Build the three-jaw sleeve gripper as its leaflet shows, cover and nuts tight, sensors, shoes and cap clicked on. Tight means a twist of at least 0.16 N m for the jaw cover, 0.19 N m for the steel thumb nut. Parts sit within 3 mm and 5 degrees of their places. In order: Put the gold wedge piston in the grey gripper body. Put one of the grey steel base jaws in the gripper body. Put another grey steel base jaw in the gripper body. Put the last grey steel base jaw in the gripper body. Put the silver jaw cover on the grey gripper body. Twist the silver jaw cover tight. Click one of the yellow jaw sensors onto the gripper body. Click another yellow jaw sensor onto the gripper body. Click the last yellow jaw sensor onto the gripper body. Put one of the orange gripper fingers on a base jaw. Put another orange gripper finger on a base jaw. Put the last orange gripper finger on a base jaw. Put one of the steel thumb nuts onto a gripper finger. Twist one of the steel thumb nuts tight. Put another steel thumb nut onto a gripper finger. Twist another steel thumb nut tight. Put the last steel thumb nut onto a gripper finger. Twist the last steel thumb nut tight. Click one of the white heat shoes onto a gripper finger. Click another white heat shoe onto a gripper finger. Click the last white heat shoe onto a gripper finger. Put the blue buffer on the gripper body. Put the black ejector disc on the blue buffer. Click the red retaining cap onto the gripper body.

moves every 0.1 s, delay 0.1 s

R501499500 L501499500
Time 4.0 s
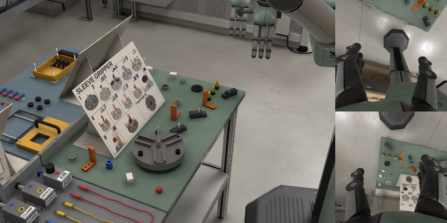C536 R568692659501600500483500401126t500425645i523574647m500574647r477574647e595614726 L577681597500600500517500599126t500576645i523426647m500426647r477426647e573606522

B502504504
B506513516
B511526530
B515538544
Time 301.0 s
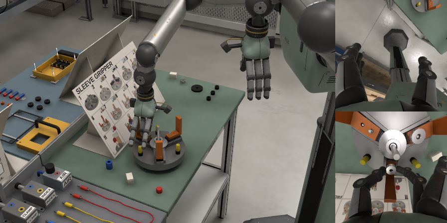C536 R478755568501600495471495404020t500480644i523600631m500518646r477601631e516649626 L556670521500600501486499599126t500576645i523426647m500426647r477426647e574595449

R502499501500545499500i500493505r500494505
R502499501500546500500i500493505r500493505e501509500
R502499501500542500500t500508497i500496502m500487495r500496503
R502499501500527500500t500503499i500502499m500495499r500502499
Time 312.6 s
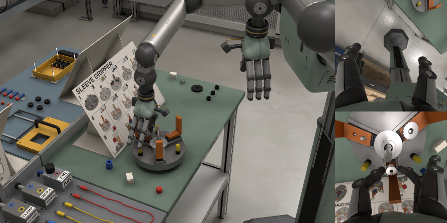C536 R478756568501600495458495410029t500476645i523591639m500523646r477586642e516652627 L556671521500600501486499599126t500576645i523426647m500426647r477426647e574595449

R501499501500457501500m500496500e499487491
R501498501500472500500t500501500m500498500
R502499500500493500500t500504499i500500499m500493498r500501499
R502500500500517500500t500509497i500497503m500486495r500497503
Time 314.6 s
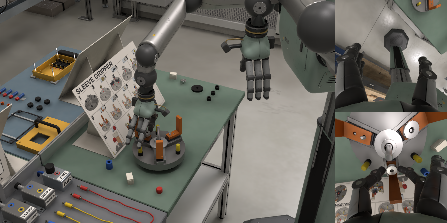C536 R478756568500600495458495409029t500476645i523592638m500523646r477593637e516652627 L556671522500600501486500599126t500576645i523426647m500426647r477426647e574596449

R501498501500458500500m500497501
R501499501500473500500t500503500m500495500
R500499501500492500500t500503499i500504496m500494498r500499500
R501499500500517500500t500507498i500502498m500488496r500497503
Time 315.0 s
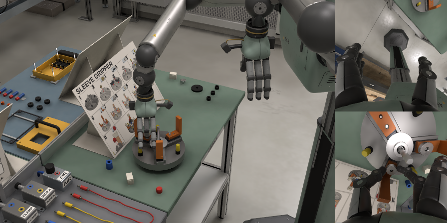C536 R479756568502600495506495400022t500480645i523598633m500520647r477602629e516648625 L556671521500600501486499599126t500576645i523426647m500426647r477426647e574596449

R501499500500537500500t500512496i500499501m500481493r500494505
R501500501500545500500i500496503r500494505e501512504
R502500501500546500500t500513495i500495503r500492506
R502499501500545499500t500511496i500495504r500494504
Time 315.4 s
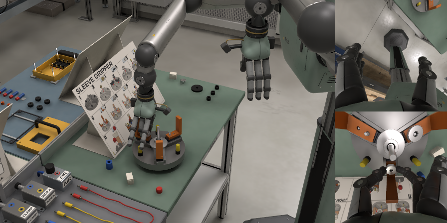C536 R478756568500600495455495411018t500481644i523594636m500517646r477594636e516651626 L556671521500600501486500599126t500576645i523426647m500426647r477426647e574596449

R502499501500546499500i500494504m500485494e501511500
R502500501501546500500t500509497i500493504m500485495
R502499501501542500500i500496503m500486495r500502498
R502499501500526500500t500508497i500496502m500487495
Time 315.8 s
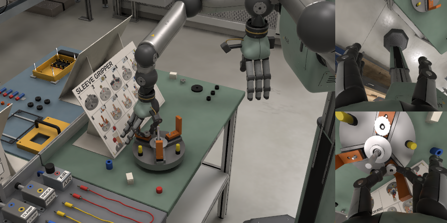C536 R478756568498600497408497460018t500482644i523586641m500518646r477585642e517656627 L556671521500600501486499599126t500576645i523426647m500426647r477426647e574596449

R501500501500509500500
Rt500508498i500499500m500488496
Ri500498501
Rt500506498i500498501m500491497r500505497
Rt500502499i500499501m500497499r500501499
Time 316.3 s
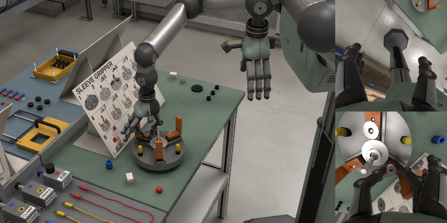C536 R478756568498600497403497474019t500481645i523584642m500518646r477584643e517658627 L556671521500600501486499599126t500576645i523426647m500426647r477426647e574596449

R501499501499498500500t500500499i500501500m500501500r500499500
R501499501499482500500t500499500r500499501
R501499501500464500500t500499500e499491497
R501499501500456501500t500499500m500501500
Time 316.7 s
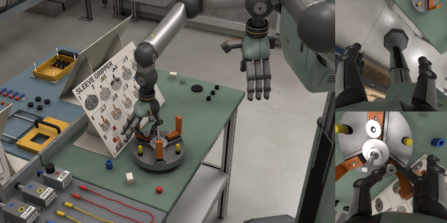C536 R478756568498600496407497464022t500480644i523584643m500520646r477584643e517657628 L556671521500600501486499599126t500576645i523426647m500426647r477426647e574596449

R501499500499454501500t500496500i500503498m500502500r500502499
R501499500500455501500t500493500i500507496m500506500r500508495e498488493
R501498501500455501500t500501500i500518486m500499500r500517487
R500498500500454500500t500502500i500516488m500497499
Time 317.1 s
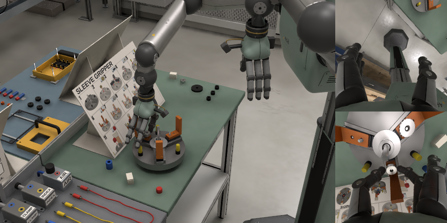C536 R478756568500600495443496418026t500478645i523585642m500521647r477586642e516652627 L556671521500600501486500599126t500576645i523426647m500426647r477426647e574595449

R501499501500457500500t500507499i500508493m500489498r500509492
R501499500500473500500t500501500i500504496m500498500r500506495
R501499501500493500500i500502498
R501499501500517500500t500504499i500501500m500494498r500503498e500504500
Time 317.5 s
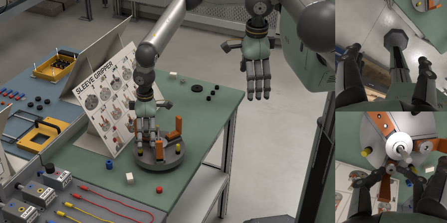C536 R478756568502600495506495400021t500479644i523600631m500518646r477599633e516648625 L556671521500600501486500599126t500576645i523426647m500426647r477426647e574595449

R502500501500536500500t500509497i500496503m500486495r500498502
R502500501500544500500t500512496i500494505m500482493r500493506
R502500501500546500500i500494505e501511503
R502499501500546499500t500511496i500494505m500482493r500493505
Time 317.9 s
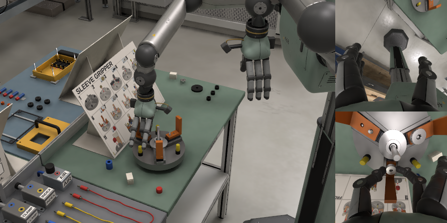C536 R478756568500600495463495407019t500481644i523598633m500517646r477599633e516652627 L556671521500600501486499599126t500576645i523426647m500426647r477426647e574596449

R502499501500545499500i500493505r500494505
R502500501500546500500i500493505
R502499501500543500500t500508497i500496503m500487495r500497502e500508497
R502499501500527499500t500503499i500502499m500495499r500501500
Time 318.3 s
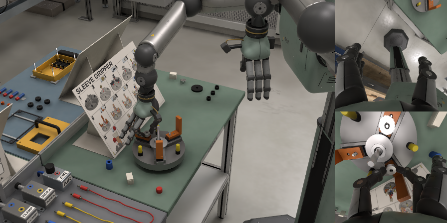C536 R478756568498600496412497453018t500481644i523591638m500517646r477591639e517657628 L556671521500600501486499599126t500576645i523426647m500426647r477426647e574596449

R501499501500507500500t500499500i500504497m500500501r500502498
R501499501500483500500m500501500
R501499501500463501500t500499500r500502498
R501499500500455501500t500499500m500500499r500503498
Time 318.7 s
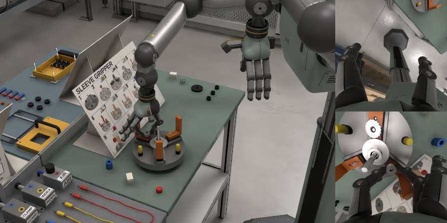C536 R478756568499600497407498464022t500480644i523593637m500519647r477589640e517657628 L556671521500600501486499599126t500576645i523426647m500426647r477426647e574596449

R501499500500454500500t500496500m500502499r500502498
R500499500500455500500t500493500i500503498m500505499r500507495e500489494
R500499500499454501500t500500501i500509493m500502501r500513489
R501498501499454501500t500500501m500500501
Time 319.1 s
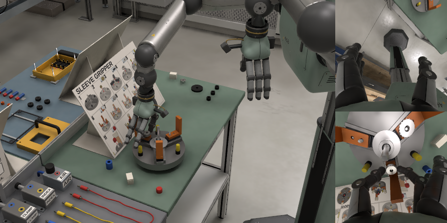C536 R478756568500600495450496413027t500477644i523594636m500522646r477589640e516652627 L556671521500600500486500599126t500576645i523426647m500426647r477426647e574596449

R501499501500458501500t500506499i500503497m500492498r500508493e500488492
R501499501500473500500t500501500i500502498m500499500r500506495
R501499500500493500500t500503500m500497500
R501499501500517500500t500502500i500501499m500497500
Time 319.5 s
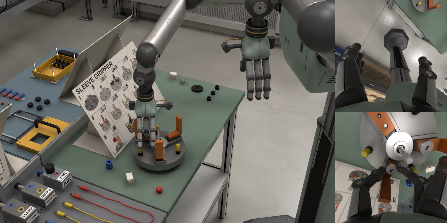C536 R479756568502600495506494400023t500479644i523601631m500520645r477598634e516648625 L556671521500600500486500599126t500576645i523426647m500426647r477426647e574596449

R502500501500536500500t500507498i500496503m500489497r500499500
R502500501500544499500t500511496i500494505m500483494r500495504
R502500501500546499500t500511496i500494505r500494505e500511500
R502499501500546500500t500512496i500494505m500483493r500494505
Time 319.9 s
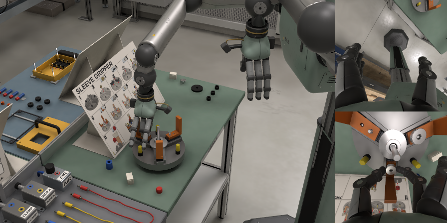C536 R478756568501600495463495407019t500480644i523599632m500518646r477599632e516652627 L556671521500600501486499599126t500576645i523426647m500426647r477426647e574596449

R502499501501546500500i500493505r500494505
R502500501500546499500i500493505r500493505
R501499501500543499500t500508497i500496503m500487495r500496503
R502499501500527500500t500503499i500502499m500495499r500501499
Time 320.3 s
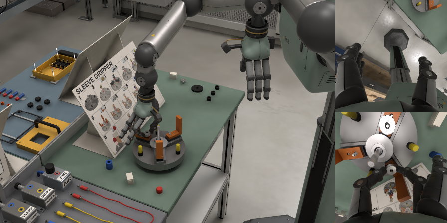C536 R478756568499600496412497452018t500481644i523591638m500518646r477592638e517656628 L556671521500600501486499599126t500576645i523426647m500426647r477426647e574596449

R502499501500507500500t500499500i500504497m500500501r500504497
R501499501500483500500m500501500e498493495
R501500501500464501500t500499500i500502498r500504497
R501499500500455501500t500499500m500500499
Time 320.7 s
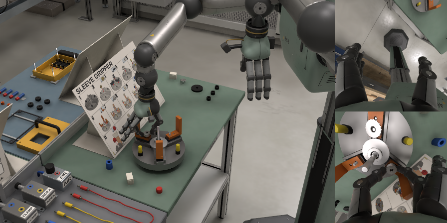C536 R478756569499600497407498464022t500480644i523593637m500520647r477591639e517657628 L556671521500600501486499599126t500576645i523426647m500426647r477426647e574596449

R501499500500454500500t500496500m500502499
R500498500499455500500t500493500i500503498m500505500r500504497
R500499501499454501500t500500501i500509493m500500501r500510491e498486494
R501499501500454501500t500503501m500497501
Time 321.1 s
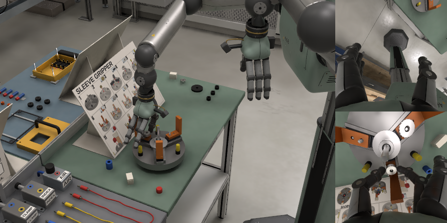C536 R478756568500600495450496413027t500477644i523595635m500522646r477593637e516653627 L556671521500600501486499599126t500576645i523426647m500426647r477426647e574596449

R501498500500457501500
R501499500500473500500t500501500m500498500
R501499501500493500500t500506498i500499501m500491497r500504497
R501499501500517500500t500511496i500495504m500484494r500501500
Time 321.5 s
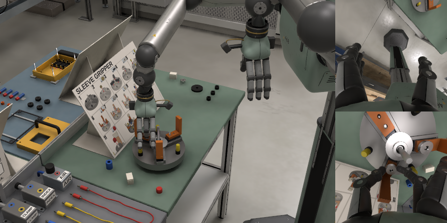C536 R479756568502600495505495400023t500479645i523602629m500520647r477598633e516648625 L556671521500600501486499599126t500576645i523426647m500426647r477426647e574595449

R501499501500536500500t500512496i500494505m500483494r500496503
R502499501500544500500t500509497i500494505m500487495r500493506
R502499501500546500500t500509497i500494505m500485495r500493505
R502499501500546499500t500510496i500494505m500485494r500496503e501511501
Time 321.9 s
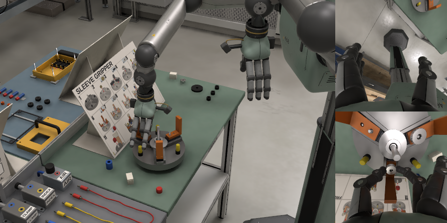C536 R478756568500600495463495407019t500481644i523597634m500518646r477594636e516652627 L556671521500600501486499599126t500576645i523426647m500426647r477426647e574595449

R502499501500546499500i500493505r500497502
R502499501500546500500t500509497m500485495r500496502
R502499501500543500500t500506498i500498501m500489496r500498501e500510497
R502499501500528499500t500502499i500502499m500496499r500501499
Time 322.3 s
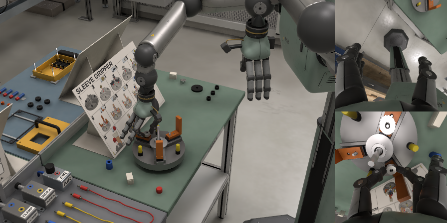C536 R478756568498600496412497452019t500481644i523590639m500518646r477589640e517657628 L556671521500600501486499599126t500576645i523426647m500426647r477426647e574596449

R501499501500507500500t500499500i500504498m500500499
R501499501500483501500m500501500r500502499
R501499501500464501500t500499500
R501499500500455500500t500499500m500501500r500501500e498490494
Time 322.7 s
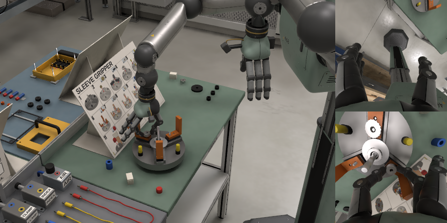C536 R478756568498600497407497464022t500480644i523592638m500520646r477590639e517657628 L556671521500600501486499599126t500576645i523426647m500426647r477426647e574596449

R501499500500454500500t500497500m500502500
R501499500500455501500t500493500i500504497m500506500r500504497
R501499500499454501500t500501500i500511491m500499500r500511491e499487495
R501499501499454500500t500501500m500499500
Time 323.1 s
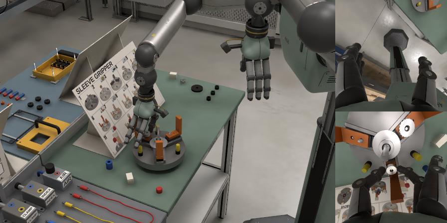C536 R478756568500600495450496414027t500477645i523592638m500522646r477591639e516653627 L556671521500600501486500599126t500576645i523426647m500426647r477426647e574596449

R500498501500457501500t500505499i500507494m500492498r500508493
R500498500500473501500t500500501i500504496m500499500r500505495
R501499500500493500500t500503501m500497501
R501500501500517500500t500502499m500496499r500504497
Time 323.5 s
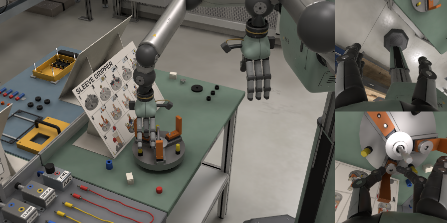C536 R478756568502600494505494400023t500479644i523600632m500519646r477599633e516648625 L556671521500600501486500599126t500576645i523426647m500426647r477426647e574596449

R502500501500536500500t500509497i500500499m500487496r500501499
R503500501500544499500t500513495i500497502m500482492r500497502e501511503
R502499501500546499500i500495504r500494505
R502499501500546499500i500496503m500482493r500494505
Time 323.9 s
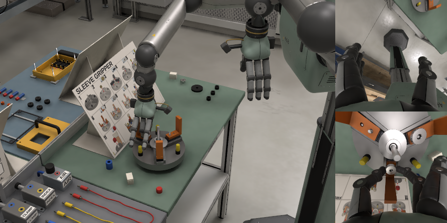C536 R478756568500600495463495407019t500481644i523595635m500518646r477599633e516651627 L556671521500600501486500599126t500576645i523426647m500426647r477426647e574596449

R502499501500546499500i500497502r500494505
R502499501501546500500r500494504e502510499
R502499501501542500500
R502499500500527500500
